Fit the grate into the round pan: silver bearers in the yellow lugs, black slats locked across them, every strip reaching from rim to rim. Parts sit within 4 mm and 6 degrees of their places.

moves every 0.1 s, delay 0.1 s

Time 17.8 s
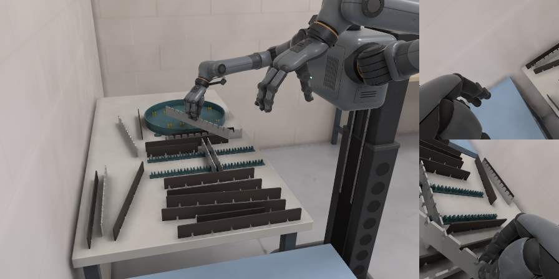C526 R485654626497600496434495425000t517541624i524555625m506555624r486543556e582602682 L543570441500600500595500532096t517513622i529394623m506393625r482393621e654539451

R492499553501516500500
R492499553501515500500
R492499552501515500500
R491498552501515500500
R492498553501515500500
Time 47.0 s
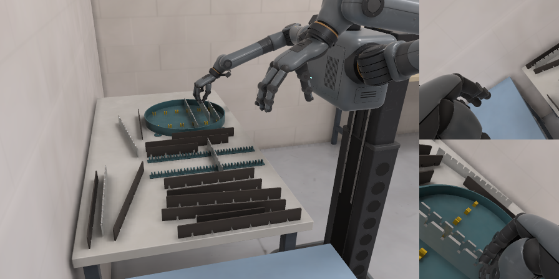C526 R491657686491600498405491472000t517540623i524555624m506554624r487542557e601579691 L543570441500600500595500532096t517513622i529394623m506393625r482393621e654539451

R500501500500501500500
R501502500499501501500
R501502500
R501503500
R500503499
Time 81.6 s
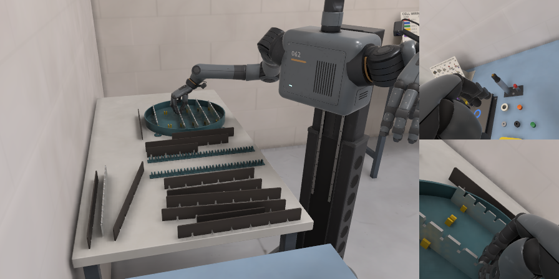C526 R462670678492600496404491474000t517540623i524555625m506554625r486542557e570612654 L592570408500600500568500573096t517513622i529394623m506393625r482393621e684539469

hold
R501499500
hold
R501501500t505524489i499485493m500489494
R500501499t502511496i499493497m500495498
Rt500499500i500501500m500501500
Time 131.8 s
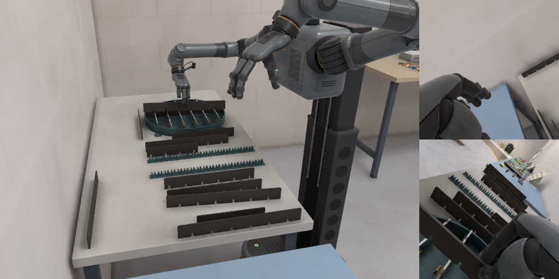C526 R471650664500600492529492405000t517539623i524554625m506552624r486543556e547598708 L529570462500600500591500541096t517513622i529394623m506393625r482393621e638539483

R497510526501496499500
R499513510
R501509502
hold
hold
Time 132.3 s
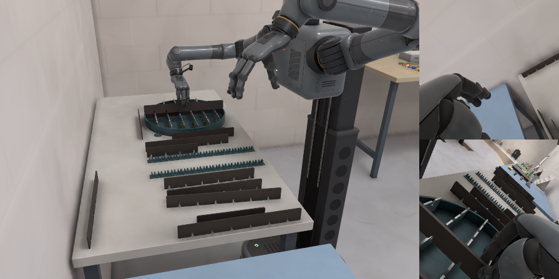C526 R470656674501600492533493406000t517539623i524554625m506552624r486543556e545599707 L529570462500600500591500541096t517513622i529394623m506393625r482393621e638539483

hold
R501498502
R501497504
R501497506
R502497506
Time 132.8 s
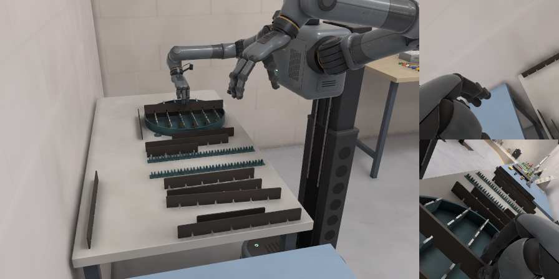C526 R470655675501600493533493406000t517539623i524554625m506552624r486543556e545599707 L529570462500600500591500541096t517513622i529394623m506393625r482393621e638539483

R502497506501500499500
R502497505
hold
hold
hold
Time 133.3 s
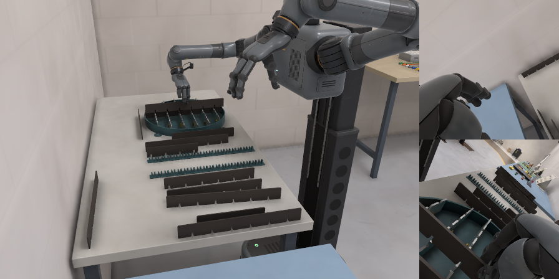C526 R471655678502600493533493406000t517539623i524554625m506552624r486543556e545598708 L529570462500600500591500541096t517513622i529394623m506393625r482393621e638539483

hold
hold
R500500500
R500502500
R501503500
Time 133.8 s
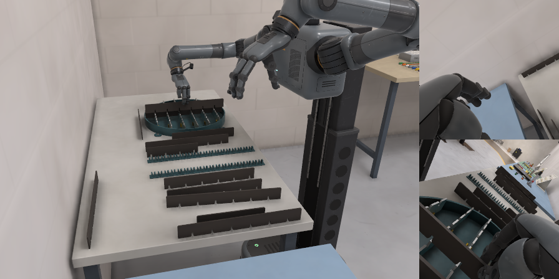C526 R470655678502600494533493406000t517539623i524554625m506552624r486543556e545598708 L529570462500600500591500541096t517513622i529394623m506393625r482393621e638539483

R501503500
R501503500
R500502500
R500502500
R500503500
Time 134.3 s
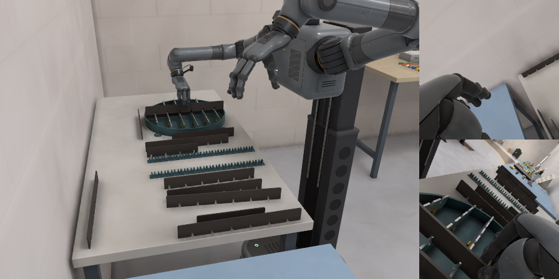C526 R470658678502600493533493406000t517539623i524554625m506552624r486543556e545600707 L529570462500600500591500541096t517513622i529394623m506393625r482393621e638539483

R500504500
R501503500
R501503499
R501504499500499500500
R500504499
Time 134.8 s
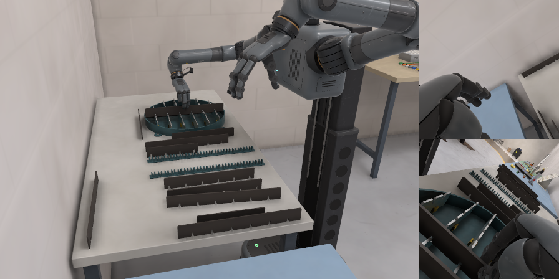C526 R470661678502600494533493406000t517539623i524554625m506552624r486543556e545601706 L529570462500600500591500541096t517513622i529394623m506393625r482393621e638539483

R500503500500500500500
R501503500
R501504500
R501503500
R501502500
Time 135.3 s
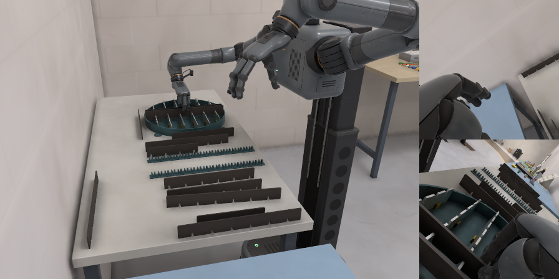C526 R470664678502600493534493406000t517539623i524554625m506552624r486543556e544602705 L529570462500600500591500541096t517513622i529394623m506393625r482393621e638539483

hold
hold
R501501499t502520492i499489495m500490495
Rt500507498i500496499m500497499
R501500499t500499500i500501500m500501500
Rt500499500i500501500m500501500
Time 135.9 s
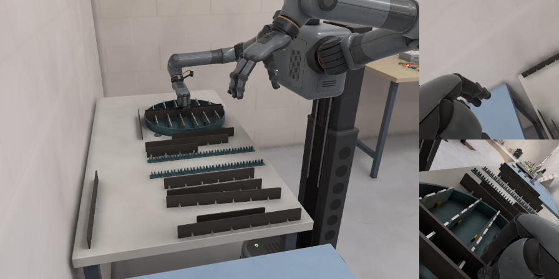C526 R471665678502600494534493406000t517538624i524555625m506552625r486543556e544603705 L529570462500600500591500541096t517513622i529394623m506393625r482393621e638539483

Rt500499500i500502500m500502500
Rt500499500i500503500m500503500
Rt500497500i500505500m500506500r500499502
Rt500496499m500506500r500499505
Rr500499505
R500498500t500499500r500499505
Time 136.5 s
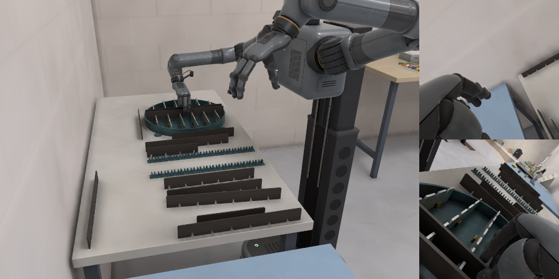C526 R471665678502600493534493406008t517534624i525559625m506558624r487542557e544603705 L529570462500600500591500541096t517513622i529394623m506393625r482393621e638539483

R500491500t500501500r500499505
R501483498r500499505
R503479489t500501500
R506480477500501500500e505491506
R509489462500502500500
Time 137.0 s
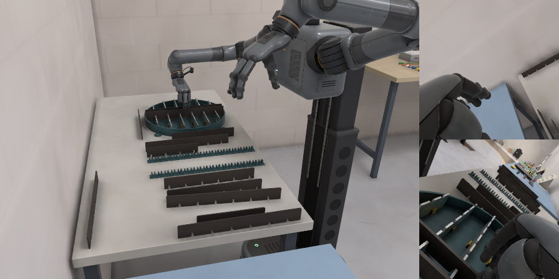C526 R471659675502600494534493406011t517533623i525561625m506561625r487540566e545601707 L529570462500600500591500541096t517513622i529394623m506393625r482393621e638539483

R511496452
R513499448500501500500
R513499447500502500500
R513499448500502500500
R513499448500502501500
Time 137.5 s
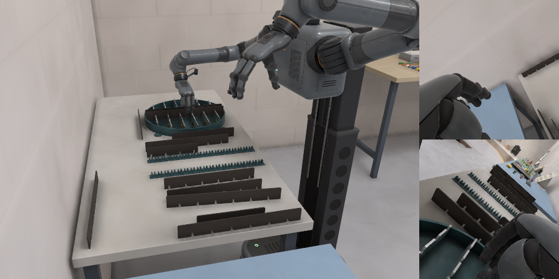C526 R477656650502600495531495405011t517533623i525561625m506561625r487540567e547602707 L529570462500600500591500541096t517513622i529394623m506393625r482393621e638538483

R513498447
R513498447500501500500
R513499448500502500500
R513499447
R513499447500501501500
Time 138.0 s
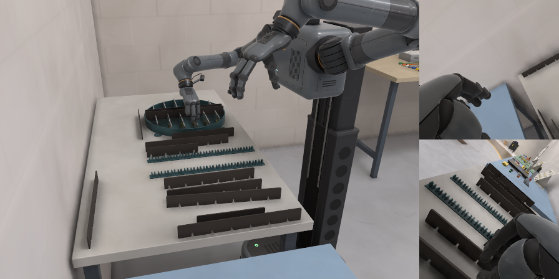C526 R484656621501600496528496404011t517533623i525561625m506561625r487540567e542608701 L529570462500600500591500541096t517513622i529394623m506393625r482393621e638538483

R513499448500502501500
R513499448500502500500
R513498448500501500500
R513499448500501501500
R513499448500502501500
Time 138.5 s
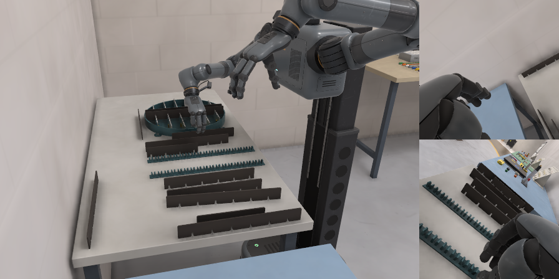C526 R491656592501600497525497403011t517533623i525561625m506561625r487540567e532616688 L529570462500600500591500541096t517513622i529394623m506393625r482393621e638538483

R514499448500502500500
R514499448500502500500
R513499448
R513499448500502501500
R513500448
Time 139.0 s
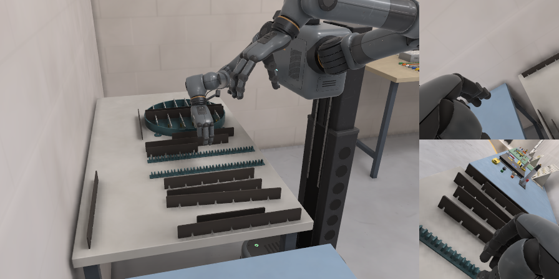C526 R497656566500600499522499403011t517533623i525561625m506561625r487540567e523623667 L529570462500600500591500541096t517513622i529394623m506393625r482393621e638538483

R513500448500501500500
R514499448500502500500
R513500449500502500500
R513500449500502500500
R514500448
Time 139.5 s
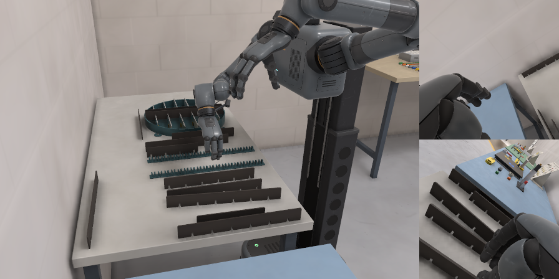C526 R505656534500600500519500402011t517533623i525561625m506561625r487540567e519624642 L529570462500600500591500541096t517513622i529394623m506393625r482393621e638538483

R514500448501501501500e496485454
R513502451501502501500e497482456
R510506458
R508511468
R504515483
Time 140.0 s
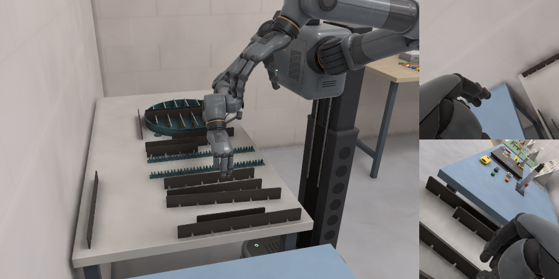C526 R512657506499600502516502401011t517533623i525561625m506561625r487540567e519617616 L529570462500600500591500541096t517513622i529394623m506393625r482393621e638539483

R500516496
R498510502
hold
hold
R500501500
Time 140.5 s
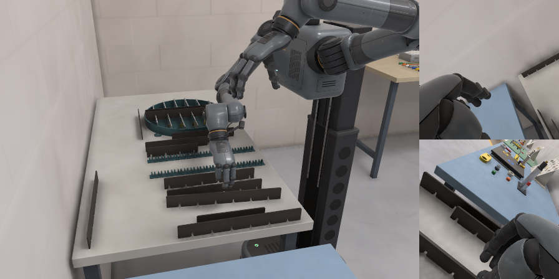C526 R513663502499600501516501401011t517533623i525561625m506561625r487540567e521617613 L529570462500600500591500540096t517513622i529394623m506393625r482393621e638539483

R500502500
R498506500
R497511500501501500500
R497513501
R497513501
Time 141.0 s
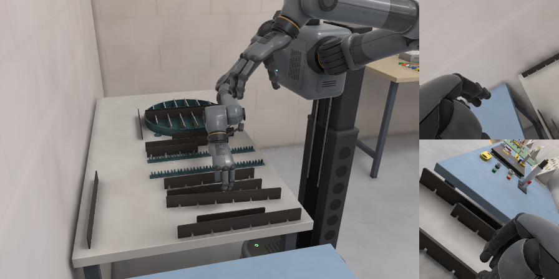C526 R512665502499600502515502401011t517533623i525561625m506561625r487540567e522617612 L529570462500600500591500541096t517513622i529394623m506393625r482393621e638539483

R498511500
R500510500
R500509500
R500508500
R500505500
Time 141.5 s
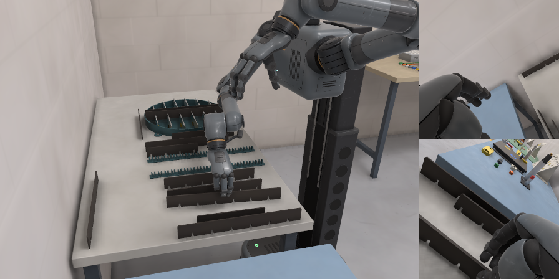C526 R511672502499600502515502401011t517533623i525561625m506561625r487540567e523618612 L529570462500600500591500541096t517513622i529394623m506393625r482393621e638539483

hold
hold
Ri500499500
R500500501t500504500i500495500m500495500
hold
Rt500504500i499494500m500495500
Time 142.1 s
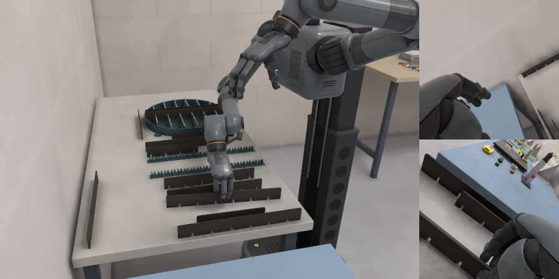C526 R511673502499600502515502401010t517533623i525560625m506560625r487540567e524618611 L529570462500600500591500541096t517513622i529394623m506393625r482393621e638539483

Rt500504500i499494500m500495500
Rt500502500i500498500m500495500
Rt501510496i500494497m500496497r500500499
Rt503521491i499490495m500492495r500500497
Rt504528487i499486494m500489493
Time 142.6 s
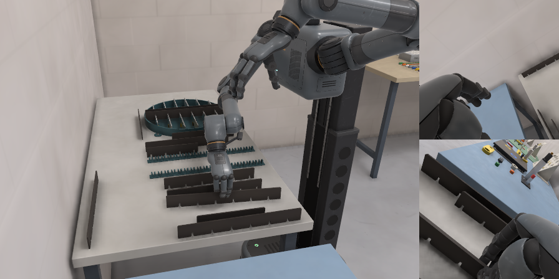C526 R511673502499600502515502401000t517537624i524554625m506553625r487541566e524618612 L529570462500600500591500541096t517513622i529394623m506393625r482393621e638539483

Rt504525488r500500497
Rt504525488i499485493m500488493r500500497
Rt504525489r500500497
Rr500500497
hold
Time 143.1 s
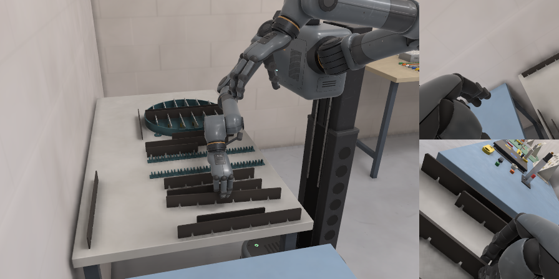C526 R511673502499600502515502401000t517539623i524554625m506554624r487541561e524619612 L529570462500600500591500541096t517513622i529394623m506393625r482393621e638539483

Ri499485494r500501497
R500497500
R500494500499500500500
R500488501498500499500r500501499
R500480501497499499500
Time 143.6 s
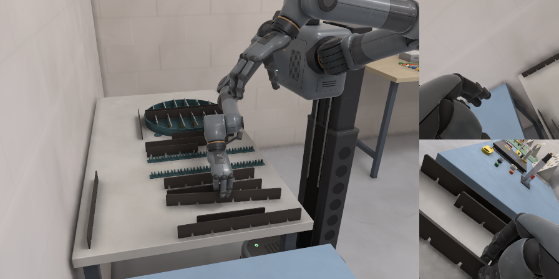C526 R511672502499600501515502401000t517539623i524554625m506554624r487542558e523619612 L529570462500600500591500541096t517513622i529394623m506393625r482393621e638539483

R500475501497498500500
R500470501498498500500
R500472501499499500500
R500476500499499500500
R500484500
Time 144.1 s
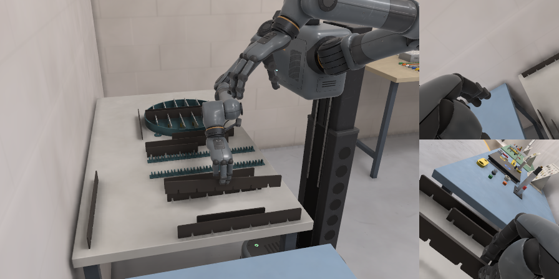C526 R511659502500600497518497402000t517539623i524554625m506554624r486542557e520617614 L529570462500600500591500540096t517513622i529394623m506393625r482393621e638539483

R500492501
hold
hold
R500497501
R500490501
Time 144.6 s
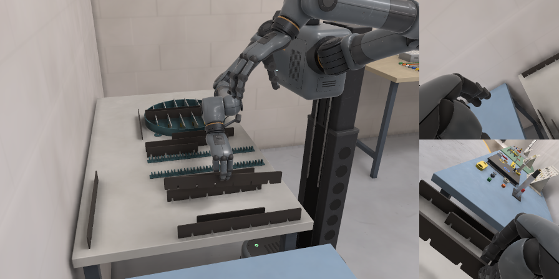C526 R511656502500600497518497402000t517539623i524554625m506554624r486542557e519616614 L529570462500600500591500541096t517513622i529394623m506393625r482393621e638539483

R499482504
R496481518e484492518
R493485533e479494534
R489491546500499499500e489506542
R487496552e498513546
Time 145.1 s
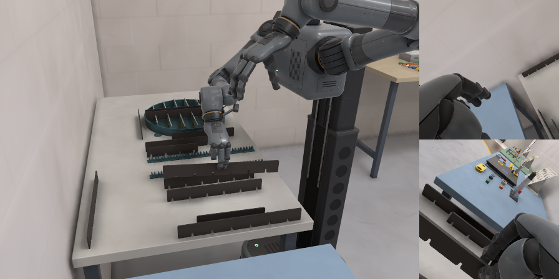C526 R509649512499600496518497402000t517539623i524554625m506554624r486542557e514614622 L529570461500600500591500541096t517513622i529394623m506393625r482393621e638539483

R486498554e499510549
R487499553500499500500e499505549
R488499552
R487499553
R487499554501499499500
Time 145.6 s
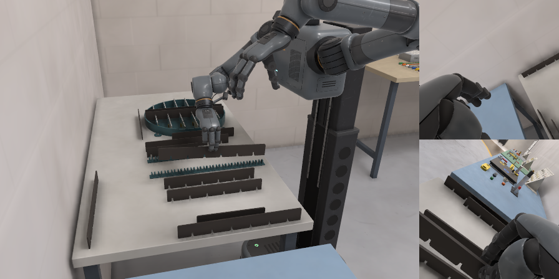C526 R502649541500600496520496402000t517539623i524554625m506554624r486542557e514619649 L529570462500600500591500540096t517513622i529394623m506393625r482393621e638539483

R487500554
R487500553500499500500
R488500553500499500500
R488499553
R487499553501499500500
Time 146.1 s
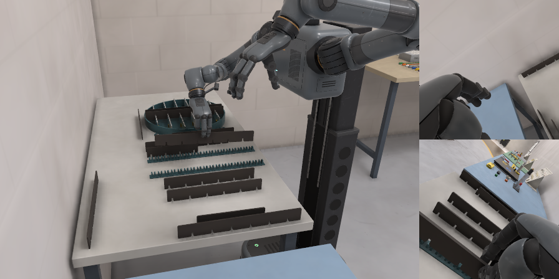C526 R495649570501600495521495402000t517539623i524554625m506554624r486542557e520615675 L529570462500600500591500540096t517513622i529394623m506393625r482393621e638539483

R487500553501498499500
R487500554
R487500554
R487500554
R488500553501499500500
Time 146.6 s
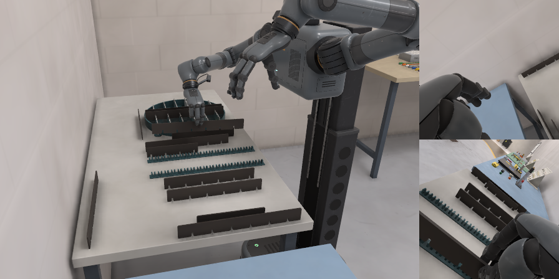C526 R489649599501600495523495403000t517539623i524554625m506554624r486542557e530606695 L529570462500600500591500540096t517513622i529394623m506393625r482393621e638539483

R488499554
R487499554500499499500
R487500554500499499500
R487500554i499484493m500489494
R487500554501499500500
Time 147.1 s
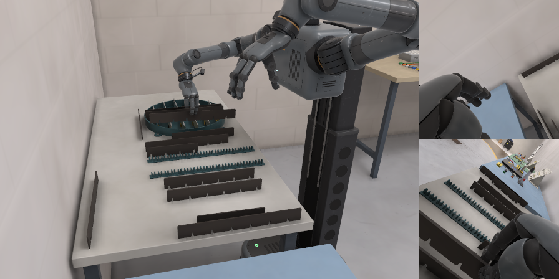C526 R482649628502600495525495403000t517539623i524554625m506554624r486542557e541596707 L529570462500600500591500540096t517513622i529394623m506393625r482393621e638539483

R487500554e510487508
R487500554e507489506
R487499555501499499500e506491505
R489500552e503494503
R490504546e501497501
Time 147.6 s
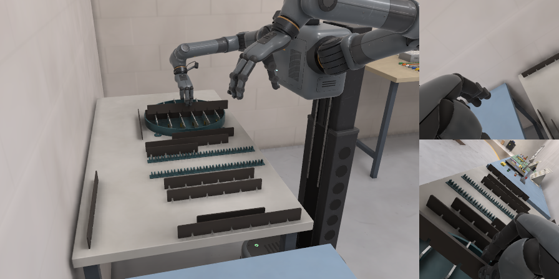C526 R475649658502600495526495404000t517539623i524554625m506554624r486542557e546590711 L529570462500600500591500541096t517513622i529394623m506393625r482393621e638539483

R492508537e498502499
R495512521e496506497
R499514506e497507497
R501509500e497504498
R501502499500499500500e500499500
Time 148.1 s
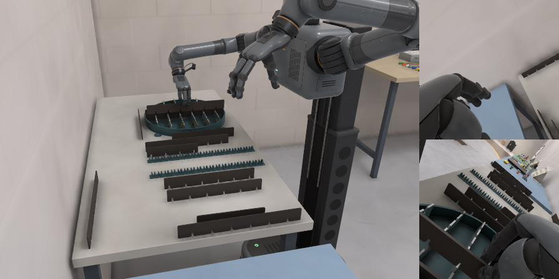C526 R472655671503600495527495404000t517539623i524554625m506554624r486542557e546592710 L529570462500600500591500540096t517513622i529394623m506393625r482393621e638539483

hold
hold
hold
R500500501499501500500
R499501501498502499500
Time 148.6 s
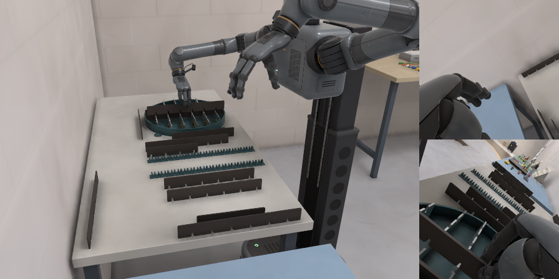C526 R472656670503600495527495404000t517539623i524554625m506554624r486542557e546592710 L529570462500600500591500541096t517513622i529394623m506393625r482393621e638539483

R499502500498501499500
R500502499
R501503500
R501503500
R501503500
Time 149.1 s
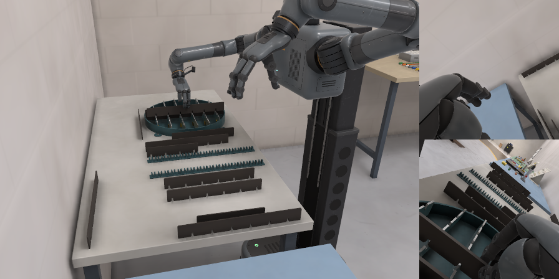C526 R472658671504600493526492404000t517539623i524554625m506554624r486542557e545594709 L529570462500600500591500541096t517513622i529394623m506393625r482393621e638539483

R500503500
R500503500
R500503499
R501504499
R501504500
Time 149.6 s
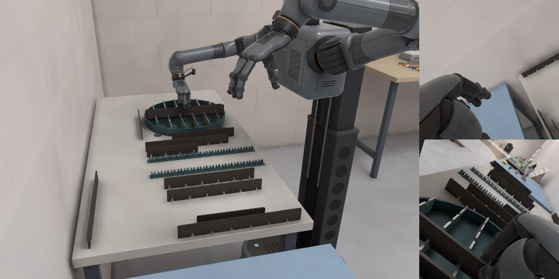C526 R472661671504600493526492404000t517539623i524554625m506554624r486542557e545595709 L529570462500600500591500541096t517513622i529394623m506393625r482393621e638539483

R500503500
R500503500
R501504500
R501504500
R501503500
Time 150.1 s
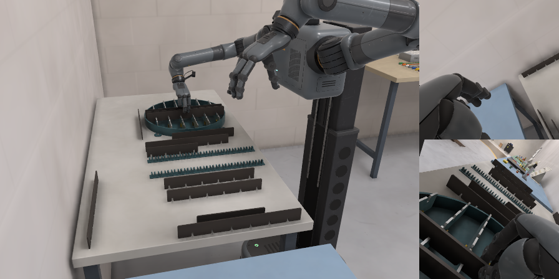C526 R472664671504600493526492404000t517539623i524554625m506554624r486542557e545597708 L529570462500600500591500541096t517513622i529394623m506393625r482393621e638539483

R501502500
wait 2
R501499500
hold
R501500500t503518493i499487495m500491496
Rt501506498i500496499m500497499
R501500499t500499500i500501500m500501500
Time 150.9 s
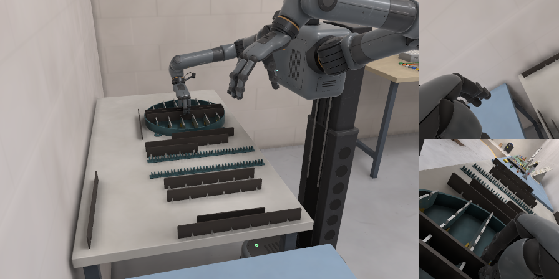C526 R472665671504600493526492404000t517539623i524554625m506554624r486542557e545598708 L529570462500600500591500541096t517513622i529394623m506393625r482393621e638539483

Rt500499500i500501500
Rt500499500i500502500m500502500
Rt500499500i500503500m500503500
Rt500497500i500504500m500504500
hold
hold
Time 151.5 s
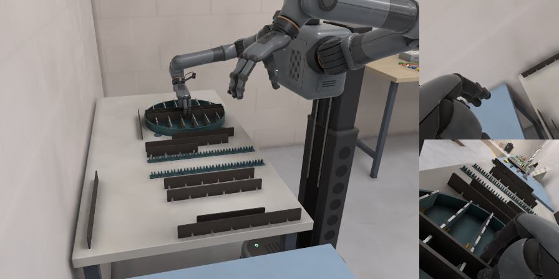C526 R472666671504600493526492404006t516535623i524558625m506558624r486542557e545598708 L529570462500600500591500540096t517513622i529394623m506393625r482393621e638539483

R500491500i500502500m500501500r500499504
R500483500i500501499m500501500r500499505
R500478496m500501500r500499505
R501477488r500499505
R503484472501500501500r500499504
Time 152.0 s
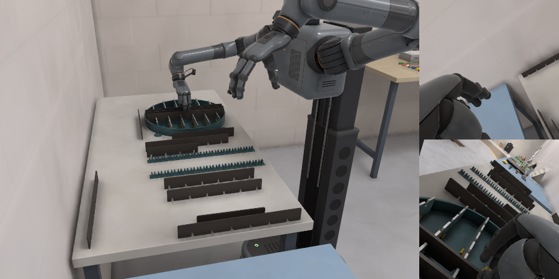C526 R472660670504600493526492404010t516534623i525560624m506560625r487541562e545595709 L529570462500600500591500541096t517513622i529394623m506393625r482393621e638539483

R504493457502500501500r500499503e496498499
R504498450r500500502e492502496
R504498448501500501500
R505499447501500501500
R505499447501500501500
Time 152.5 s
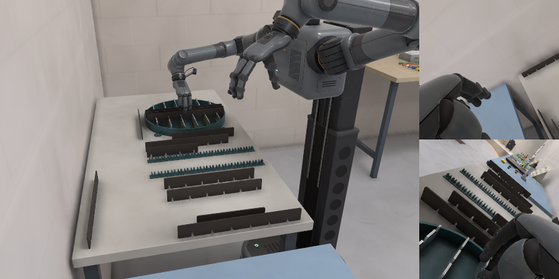C526 R474655647502600496526496404010t516534623i525561624m506560625r487540567e542595708 L529570462500600500591500541096t517513622i529394623m506393625r482393621e638539483

R505499448501500501500
R505499448501500501500
R505499448502500501500
R505500449
R504504458501500502500
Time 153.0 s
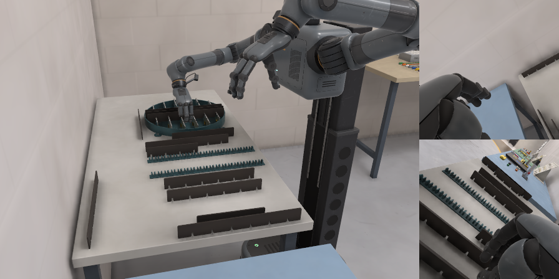C526 R476655619501600500526500403010t516534623i525561624m506560625r487540567e533602699 L529570462500600500591500541096t517513622i529394623m506393625r482393621e638539483

R503510470
R502514484
R501515496
R500510501
hold
